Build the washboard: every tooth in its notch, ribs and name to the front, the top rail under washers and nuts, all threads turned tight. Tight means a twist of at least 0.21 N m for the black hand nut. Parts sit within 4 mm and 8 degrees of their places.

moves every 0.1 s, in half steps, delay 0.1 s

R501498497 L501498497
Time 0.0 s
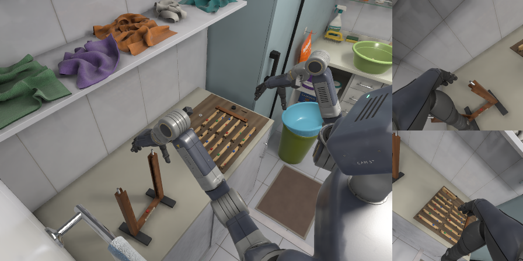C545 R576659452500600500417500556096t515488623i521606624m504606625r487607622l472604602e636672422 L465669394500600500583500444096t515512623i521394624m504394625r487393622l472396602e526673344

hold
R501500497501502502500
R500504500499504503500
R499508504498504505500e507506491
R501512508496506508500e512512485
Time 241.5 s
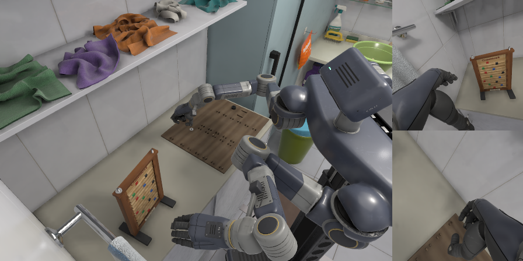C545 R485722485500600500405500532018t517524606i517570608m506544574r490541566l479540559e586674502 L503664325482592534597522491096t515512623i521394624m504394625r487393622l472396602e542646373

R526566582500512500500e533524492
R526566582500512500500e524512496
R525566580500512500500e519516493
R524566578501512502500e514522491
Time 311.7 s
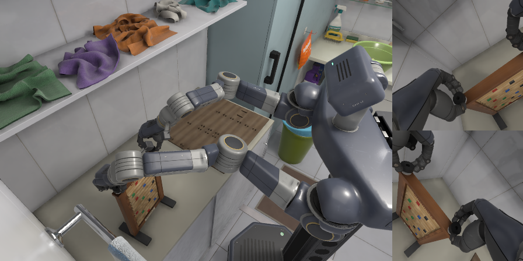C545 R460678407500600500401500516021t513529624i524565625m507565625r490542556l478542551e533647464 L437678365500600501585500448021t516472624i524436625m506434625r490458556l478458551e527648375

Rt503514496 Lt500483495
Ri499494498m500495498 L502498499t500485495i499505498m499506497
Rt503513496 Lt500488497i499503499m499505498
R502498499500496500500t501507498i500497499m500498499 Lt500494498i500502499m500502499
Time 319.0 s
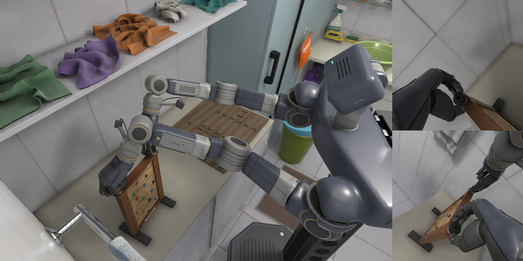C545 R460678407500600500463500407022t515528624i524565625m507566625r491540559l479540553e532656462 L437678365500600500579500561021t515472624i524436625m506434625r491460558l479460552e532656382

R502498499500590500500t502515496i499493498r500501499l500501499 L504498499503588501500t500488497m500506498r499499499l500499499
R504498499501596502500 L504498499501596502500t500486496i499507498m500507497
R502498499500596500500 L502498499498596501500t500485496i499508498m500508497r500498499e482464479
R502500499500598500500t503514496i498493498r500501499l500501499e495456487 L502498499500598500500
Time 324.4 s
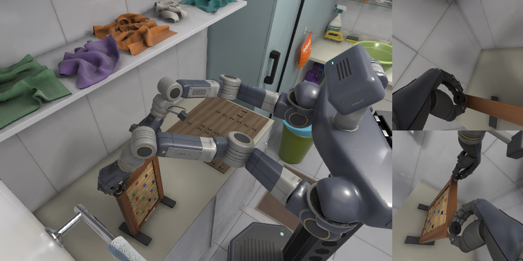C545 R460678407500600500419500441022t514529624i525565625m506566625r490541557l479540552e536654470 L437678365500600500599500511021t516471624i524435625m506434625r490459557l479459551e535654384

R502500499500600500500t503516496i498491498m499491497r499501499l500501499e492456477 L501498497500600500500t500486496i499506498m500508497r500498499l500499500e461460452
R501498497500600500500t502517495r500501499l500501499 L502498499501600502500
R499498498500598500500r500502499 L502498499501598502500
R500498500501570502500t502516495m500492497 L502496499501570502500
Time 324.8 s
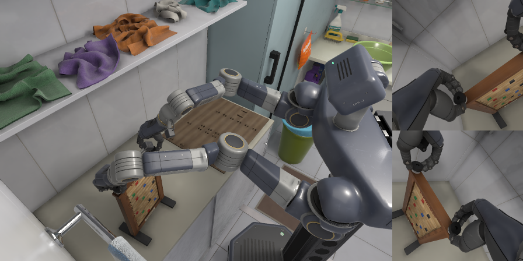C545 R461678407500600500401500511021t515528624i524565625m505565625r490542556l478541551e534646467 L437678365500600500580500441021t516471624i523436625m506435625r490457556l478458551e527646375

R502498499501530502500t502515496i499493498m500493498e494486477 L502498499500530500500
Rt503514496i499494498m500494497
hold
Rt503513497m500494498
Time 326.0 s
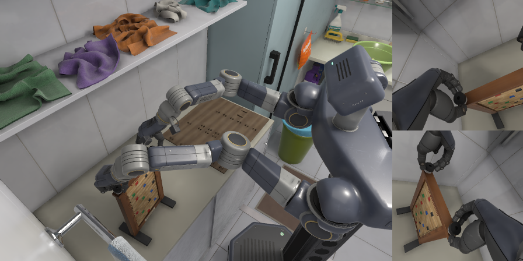C545 R460678407500600501404501474030t515524624i524569625m506569625r490543556l478542551e535648469 L437678365501600500597500475029t516475624i524431625m506431625r490457556l478458551e530648379

R501498497500406500500m500501500 L501500497500404500500m500499500r500501504
R501500496500404500500i500501500l500499501 L501502496500404500500t499501500i500499501m500499500r500503505l501502506
R501500497500402500500m501501500r500497504l501499505 L501500496500404500500r500501506l500501503
R503500497498426501500r500498506l501499504 L502498495500426500500r500500504l501502504
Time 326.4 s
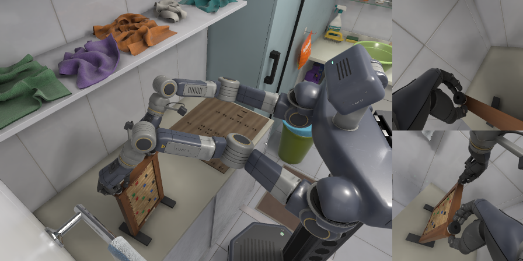C545 R460678407501600501445501416033t515523624i524571625m506570625r490542558l478540552e534655468 L437678365500600500589500545033t516478624i524429625m506429625r490460560l478460555e534655384

R505498496499466503500r500499506e489490474 L503498497500466500500r500500504l501501503
Rr500500504l500500502 Lr500500502e495492493
L506498500r500500502l500500502
Rr500500502l500500502 Lr500500501
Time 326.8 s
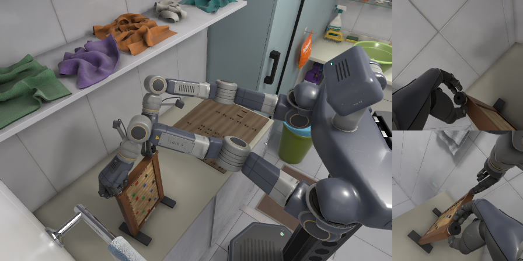C545 R460678407500600500467500405033t515523624i524571625m506571625r490540564l478540556e532654462 L437678365500600500576500565034t515478624i524429626m506429625r490460565l479461558e532655381

L502500499500500500500
Rl500500502 Li500499500
R501502497
Rl501500501
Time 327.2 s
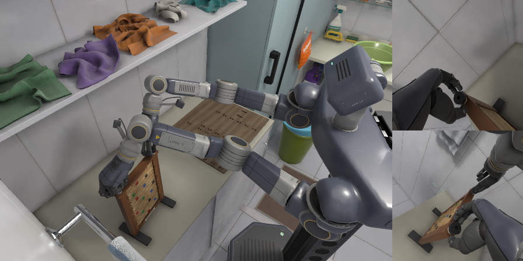C545 R460678407500600500467500406033t515523624i524571625m506571625r490540566l478540559e532654462 L437678365500600500576500565034t515478624i524429626m506429625r490460566l478461559e532655381

hold
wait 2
Ri500499500 Li500502500m500501500
Rt500505500i500495500m500495500 Lt500495500i500506500m500505500
hold
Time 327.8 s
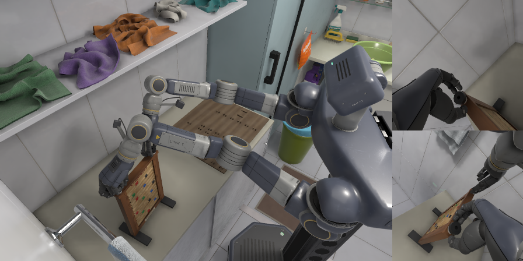C545 R460678407500600500467500406033t515523624i524570625m507571625r490540566l479540559e532654462 L437678365500600500576500565033t515478624i524429626m506429625r490460566l478461559e532655381

Ri500495500m500495500 Li500506500m500505500
Rt500504500i500496500m500496500 Lt499496500m500504500
Rt501506499i499496499m500497499r500500499 Lt500496499i500503499m500502499
Rt501513497i499494498m499495498r500500497l500500497 Lt500490497i499505498m500504498r500500498l500499498
Rt501516495i498493498m499493497 Lt501485495i499508497m500507497r500500497l501500497
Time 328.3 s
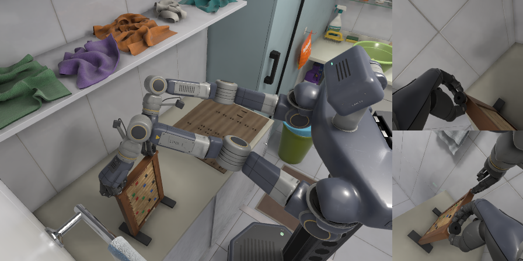C545 R460678407500600500467500406023t515527624i524566626m507566625r490540566l479540559e532654462 L437678365500600500576500565023t515473624i524435626m506434625r490460566l478461559e532655381

Rt501514496m500494497r500500497 Lt501486496l501499497
Rt501515496i499491498m500492497r500500497l501501498 Lt501485496i499508498m500508497r500500497l501499498
R501498497500502500500t501515496l501501498 L504498499500502500500t501485496r500500497l501500498
Rr500500497l501501498 Lt501483495i498510497m499509497l500500498
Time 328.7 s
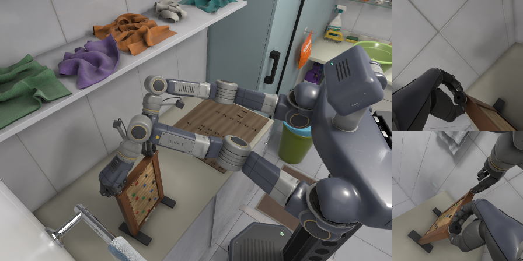C545 R460679407500600500467500406022t515529624i524565625m506565625r490540562l479540555e532654462 L437678365500600500576500565021t516471624i524436625m507434625r490460562l479460556e532655381

R504498499500502500500r500500497l500500498 L504498499500504500500r500500497l500500498
R504498499500506500500t501515496i498493498m500493498l500500498 L502498499500506500500l500500498
R504498499500508500500t501513496r500501497l500500498 L504498499501508502500t501484495r500499497l500499498
R502498499500532500500m500494498l500501498 L504498499501532502500
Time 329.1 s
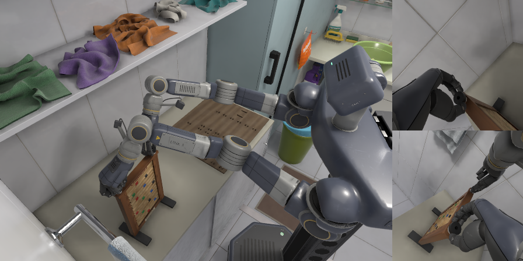C545 R460679407500600500464500407022t515528624i524565625m506565625r490540559l479541553e532655463 L437678365500600500578500562021t516471624i524436625m506435625r490460559l479460553e532655382

R502498499502570499500t501512497i499494498 L504498499500570500500
R502498499503592501500t501512497m500495498r499501499e522486543 L504498499500592500500t500485496i499509498m500508497r499499499l500499499e507478506
R502498499501596502500 L504498499500596500500
R504498499498596501500t501513497r500502499 L504498499500596500500m500507497l500499499
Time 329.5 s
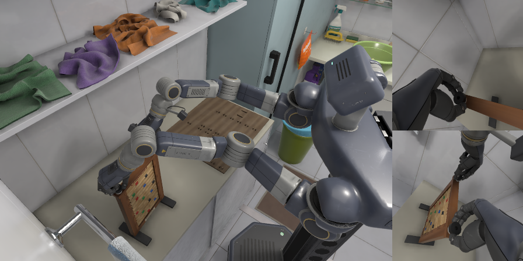C545 R460679407500600501422501438022t515528624i524565625m506565625r490541557l478542551e535654470 L437678365500600500599500514021t516471624i524436625m506435625r490459557l478459552e535654384

R502498499498598501500m500494498e494460483 L502498499500598500500t500486496i499508497r500499499
R502498499500600500500 L502498499500600500500t500487497i499507498m500506498
R502498499500602500500e477458438 L502498499501600502500t500488497i499506498r500499499e444468423
R502498499500580500500t502513497 L504498499501578502500
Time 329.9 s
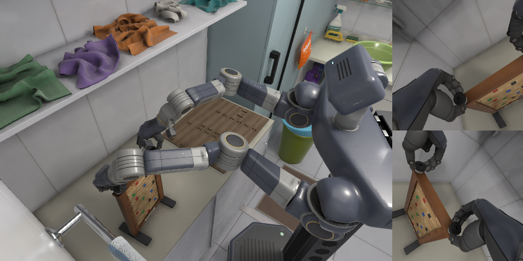C545 R460679407500600500400500507022t514528624i524565625m507565625r490543556l478542551e535646468 L437678365501600500583499444021t515472624i524437625m506435625r490458556l478458551e528646376

R502498499501538502500 L504498499501538502500i499505499
Lt500488497m500505499
hold
Rt503512497i499495499 Lt500489497m500504498
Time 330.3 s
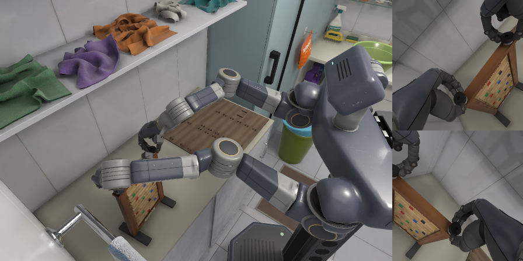C545 R460679407500600501406499534022t514528624i524564625m507565625r490543556l478542551e532642461 L437678365500600500565500424022t515472624i524436625m506435625r490457556l478458551e522643367

Rm499495498 L502498499t500490498i499505499
Rt502509498i499496499m499496499 Lt500493498i500503499m500503499
R502498499500492500500t501503500i500499500m500499500 L502498499500492500500t500498500i500501500m500501500
R502498499500478500500t500499500i500501500m501501500 L502500499500478500500t500501500i500499500m500499501
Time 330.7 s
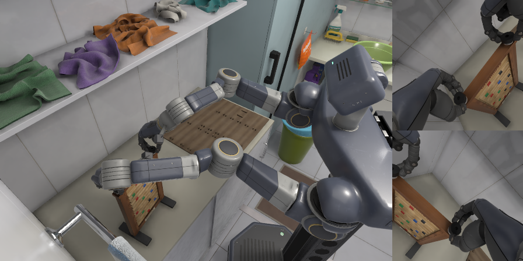C545 R460679407500600501406500533022t514528624i524565625m506565625r490543556l478542551e532642461 L437678365500600500565500424022t515473624i524436626m506435625r490457556l478458551e522643367

R502498499499448498500t500498500i500502500m501502500 L503500501500448500500t500502500i500498500m500498500
R503500501499418498500t499497500i500504500m500504500e519528551 L503500501500418500500t500503500i500497500m500497500e542520563
R503500503498404501500t499496500i500505500m500505500 L504500501499404498500t500504500i500496500m500496500
R503498503498402501500r500498504l500499501 L504498501497402499500i500494500m500496500r500500503l501502503
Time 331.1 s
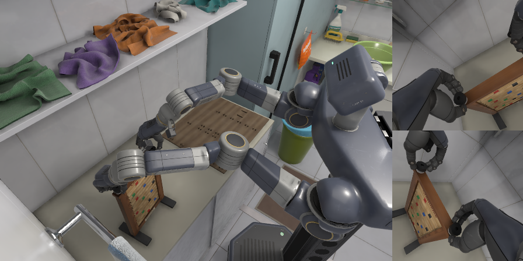C545 R460679407501600501401501487029t514524625i524568625m507568625r490543556l478542551e535645468 L437679365500600501593500462028t515476624i524433626m506432626r490457556l478458551e528646377

R502498499498404501500t500498500r500499504l500498505 L502500499498404501500i500496500r500501504l500501503
R501500496500404500500t501500500i500501500r500498507l500499504 L501500497500406500500r500502507l500501504
R501500496500402500500l500499503e489518483 L501500497500408500500r500501504l500501502e497518497
R503498497500406500500r500499505l500500502 L501500496500414500500r500499503l501502504
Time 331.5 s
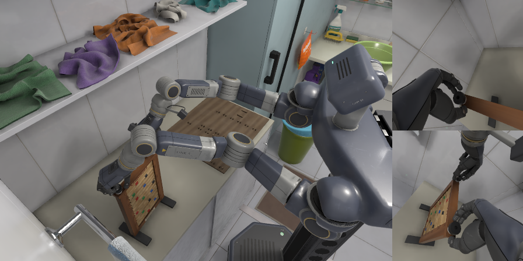C545 R460679407501600500435501424034t515522625i524571625m507571625r490541562l478540555e535654470 L437678365501600500594499533034t515478624i524429626m506429626r490459562l478459555e534654384

R503496497501438502500r500500502 L501498497501444502500r500500502l501501504
R505500496501476502500r500500502l500500502 L503498497501478502500r500500502
R504500501 L506498498500496500500l500500502
Rl500500502 Lr500501501
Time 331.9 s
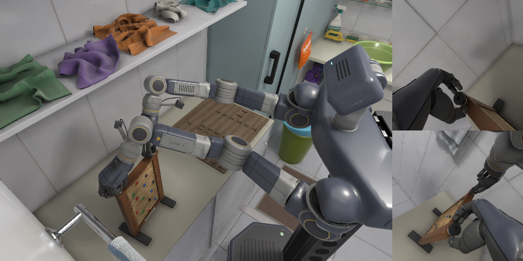C545 R460679407500600500467500406034t515522625i524571625m507571625r490540565l478540557e532654462 L437679365500600500578500563034t515478624i524429626m506429626r490459564l479461559e533655382

Rl501499502 Lr500501501
Lr500501501
Rt500506500i500495500m500495500 Lt500495500i500507500m501506500
hold
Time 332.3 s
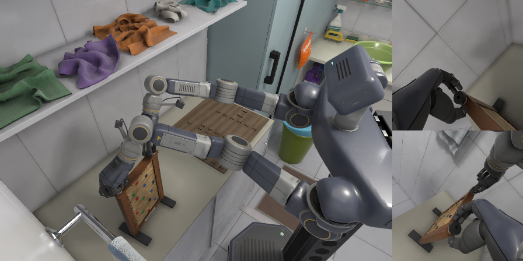C545 R460678407500600500467500406034t515522625i524571625m507571625r490540566l479539559e532653462 L437678365500600500578500562034t515478624i524429626m506429626r490460566l478461560e532655382

Rt500506500i500495500m500495500 Lt500495500m500506500
Rt500504499m499498499 Lt500495500m500502499
Rt501510497i499495499m499496498r500500498l500501498 Lt500494498i499505498m500504498
Rt501514496i499494498m499494498r500500497l501500497 Lt501487496i499509497m500507497r500500497l501500497
Rt501513496m500495498l501500497 Lt501485496i498510497m499509497
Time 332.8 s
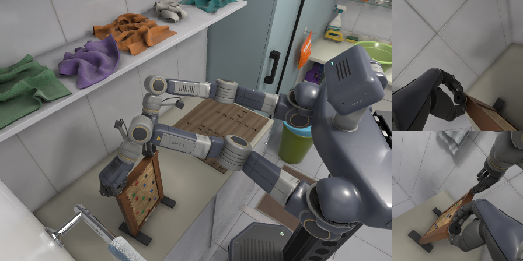C545 R460679407500600500467500406024t515528625i524566626m506566625r490540565l479539559e532653462 L437678365500600500578500562024t515473625i524435626m507434626r490460566l478461560e532655382

Ri499493498m500494498r500500497l501500497 Lt501490498i499507499m499506498r500500497
R503498497500502500500t501513496r500500497 Lr500500497l501500497
R503496497500504500500t501514496i498492498m500494498l500500498 Li499506498
R504496499500504500500t501515496m500494498r499500497l500500498 L504498499t500492498m500505498r500500497
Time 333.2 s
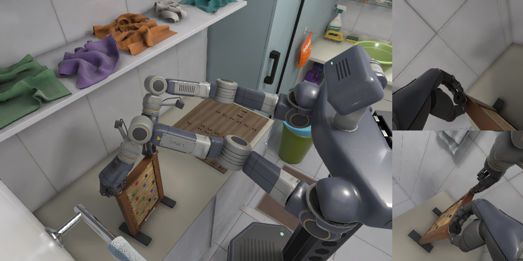C545 R460679407500600500466500406022t515528624i524565625m506566625r491540561l479539555e532654463 L437679365500600500578500562022t515472624i524436626m506435625r490460562l479461556e532655382

R502498499500506500500t501516496l500500498 L504498499500504500500r500499497l500500498
R502498499500526500500r500501497l500501498 L504498499500524500500t500494499i499505499m500504499l500500498
R502498499501564502500r500501498 L504498499502560499500t500493498r500499498l500499498e513490512
R502498499501590502500t502517495i499492498m500493498l500501499 L504498499502588499500r500499498
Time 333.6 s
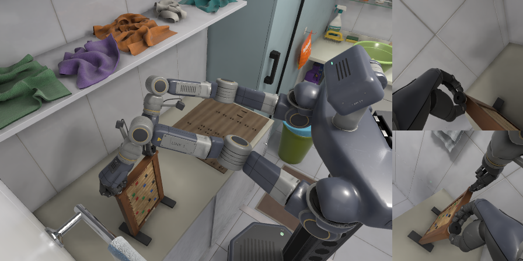C545 R460679407501600500457500410022t515528624i524565625m506565625r490540558l479540553e533654465 L437679365500600500583500556022t515472624i524435625m506435625r490460558l479461553e533655383

R502498499500596500500t502516495m500494498r500501499l500501499 L504498499501596502500l500499499
R501498497500596500500t501514496i499493498m500494498 L502498499501596502500t500491498i499507498m500506498r499499499l500499499
R501498497500598500500m500495498r500501499l500501499e497454486 L502498499500598500500t500490498r499499499e468460460
R501498497498600501500t501513496r499501499 L502498499501600502500t500491498m500505498l500499499
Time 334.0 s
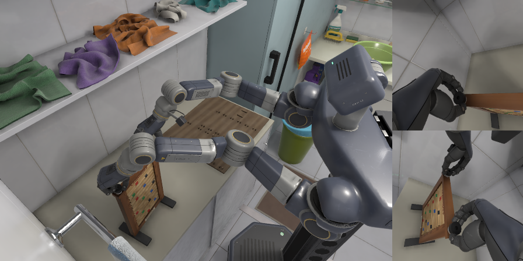C545 R460679407500600501413501450022t515529624i524565625m506565625r490541557l478541552e536650471 L437679365501600500600499500023t515472624i524435626m506434626r490459557l479460552e533650382

R502498499500600500500t502513497i499494499 L502498499501600502500t499493499i500504499m500503499r500499499
R502498499500586500500r499502499e477470438 L503496497501584502500t500493498
R500496500500548500500 L503496497501546502500
Lt500492498r500499500
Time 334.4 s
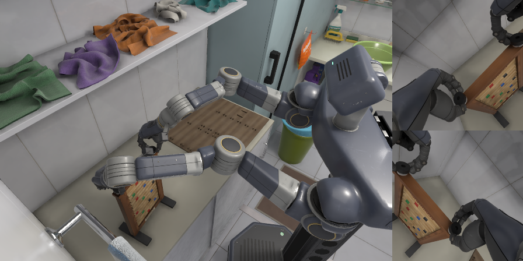C545 R460679407500600500402500521022t514528624i524565625m506566625r490542556l478542551e533642462 L437679365500600500574500433023t515473625i524436625m506435625r490458556l478458551e523644369

Rt504512497i499496499m500496499 Lt499491497i499505498m500504498
R503498501500500500500t504511497i499497498m500497499 L503498501500500500500t499493499i499504499m500503499
Rt503510497 Lt499492498
Rt502510498i499497499m500498499 Lt499490498i499505499m500504499
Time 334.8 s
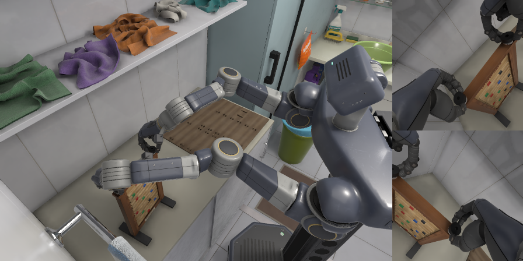C545 R460679407500600500406500533022t514528625i524565625m506565625r489543556l478542551e533641461 L437679365500600500565500424023t515473624i524436625m506435625r490457556l478458551e522643367

R502498499500496500500t501506499i499498500m500499500 L502498499500496500500t499494498i500503499m500502499
R502498499500490500500t500501500i500499500 L502498499500490500500t500499500i500501500m500501500
R502498499499472498500t500499500i500501500m500501500 L502498499500472500500t500502500i500499500m500499500e515498522
R502500499499438498500t500498500i500502500m500502500 L502498499500438500500t500503500i500497500m500497500
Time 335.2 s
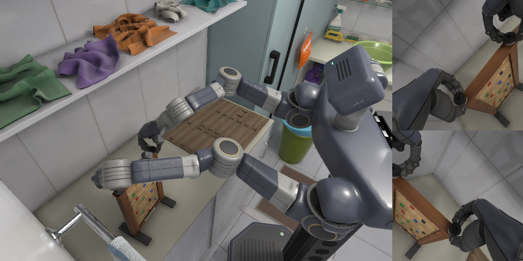C545 R460678407499600501405499530024t514527625i524565625m506566625r489543556l478542551e533641461 L437679365500600500568500426023t515474624i524436625m506435626r490457556l478458551e523644368

R504500501499410498500t500497500i500504500m500504500e519532553 L504500501500412500500t500504500i500496500m500496500
R504498505497402499500t500496500i500505500m500505500r500499501l500499501 L505500502497402499500i500496500m500496500
R503498503498402501500 L503498501497402499500t500501500
R502500499498404501500t500499500r500498506l501498505 L502500499498404501500i500497500m500498500r500502503l500500502
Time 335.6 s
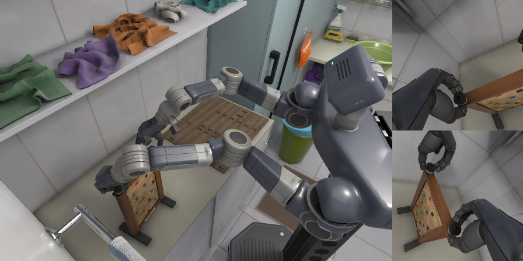C545 R460678407501600501402501481029t515524625i524568625m506569625r489543556l478542551e536647471 L437679365500600501594500467030t515477624i524433626m506431626r490457556l478458551e532648381

R501500496500404500500r500499504l501499504 L501500497500406500500r500503504l500501503
R501500496500402500500r500499507l501498504e487516477 L501500497502408499500r500502506l501502506e491514493
R502500495500414500500l501499503 L501500496500420500500
R503496497500450500500r500499504 L502498495501454502500l500500503
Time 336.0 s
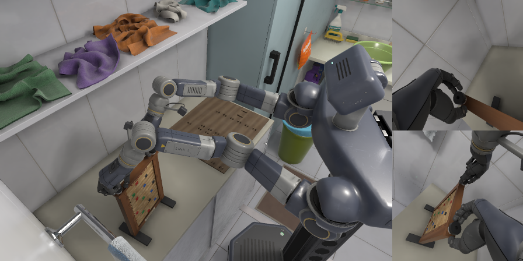C545 R460679407501600500439501420034t514522625i524571625m506571625r490541561l478540555e534654468 L437678365501600500593500538033t515478624i524429626m506429626r490459559l478459553e534655384

Rr500500502l500500502 L503498497501486502500r500500502l500500502
R504498501501498502500 Lr500500502l500500502
Rr500500501l500500501 L504498501r500500502
Rl501500501 Lr500500502
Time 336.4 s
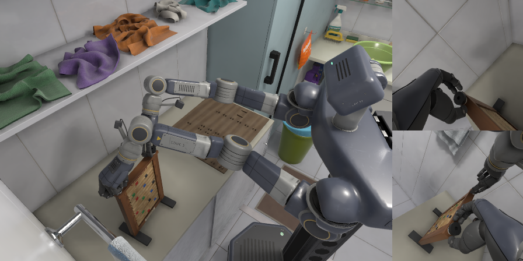C545 R460679407500600500467500406034t514522625i524571625m506571625r490541565l479539558e532653463 L437679365500600500578500563034t515478624i524429626m506429626r490460563l478460558e533655382

Ll500501501
hold
Lr500500501
hold
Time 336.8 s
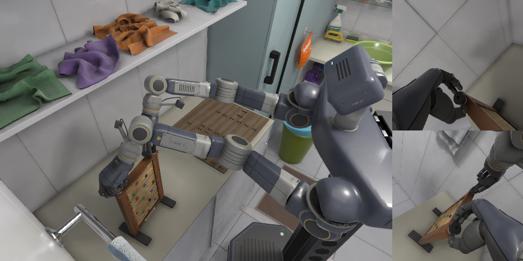C545 R460679407500600500467500406034t514522625i524571625m506571625r490540566l479538559e532653463 L437679365500600500578500562034t515478624i524429626m506429626r490460565l478461559e533655382

hold
Rt501507500i500496500m500495500 Lt500495500i499506500m500506500
hold
Ri500496500m500495500 Li500506499m500506499
Rt500502499i499500500m500499500 Lt500496500m500502499
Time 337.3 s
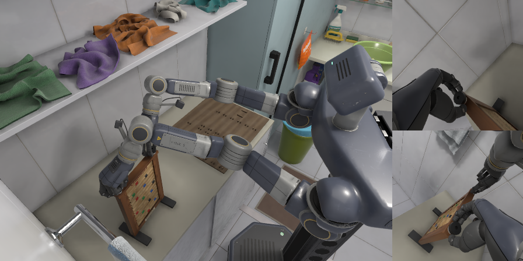C545 R460679407500600500467500406026t515527625i524568625m506568625r490540566l479538559e532653463 L437679365500600500578500562026t515474624i524433626m506433626r490460566l478461560e533655382

Rt500509497i499497499m500497498r500500499l500501499 Lt501495499i500503499m500504499r500500499
Rt501516495i499493498m500494497r500500497l500500498 Lt501487497i499506499m500507498r500500497l501499498
Rt502520494i499491498m500491497l501500497 Lt502481494i498510498m500510496l501499497
Rr500500497l501501497 Lr500500497
Rr500500497l501501497 Lt501483495r500500497l501500497
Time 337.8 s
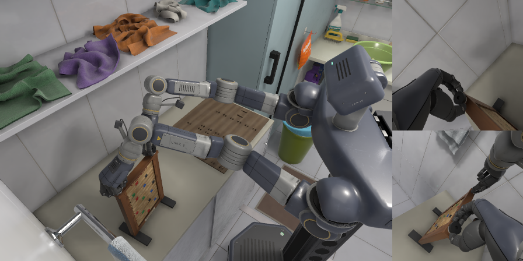C545 R460679407500600500467500406022t515529624i524567625m506566624r490541564l479539558e532653463 L437679365500600500578500562022t515472624i524435625m506435626r490460564l479461558e533655382

Rt501518494i499491497 Lt501485496i499508498m500509497r500500497
R503498497500502500500r500500497l500500498 Lt500491498i499506498m500506498r500500497l500500498
Rl500500498 Li499505499r500500497l500500498
R503498497500504500500 Lt500492498m500505498l500500498
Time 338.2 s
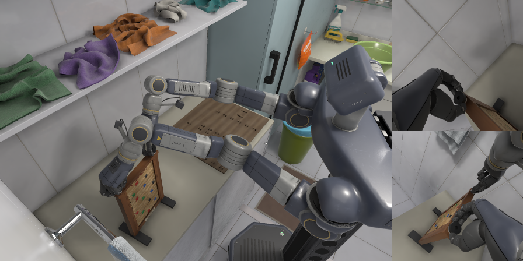C545 R460679407500600500466500406022t515529624i524566625m507566625r490540561l479540554e532653463 L437679365500600500578500563022t515472624i524436626m506435625r490460560l479460555e533655382

R503498497500506500500i499492498r500501497l500501498 L504500499500502500500t500493498i500504499r500499497l500499498
R504498499500520500500 L504500499500516500500m500505499
R502498499502554499500 L502500499501552497500
R501498497502582499500 L504500499502582499500t500492498r499498500l500499499e512484510
